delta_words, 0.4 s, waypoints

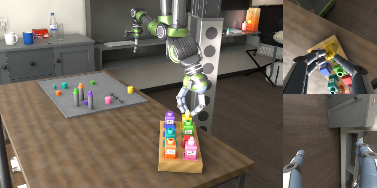R -65 453 2175, -33 77 54, -40 -63 66, 126, tips 0 -75 146, 12 74 147, -12 74 147. L 186 469 1054, -12 99 9, 76 15 -63, 19, tips 0 19 145, 12 -18 146, -12 -17 146. Base. Camera 574, 1 36 93, 100 -2 0

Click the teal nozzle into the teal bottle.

R right 0 L left 17 up 35 away 12 ccw 4 open 8t500504500i500496500m500496500 B500500500
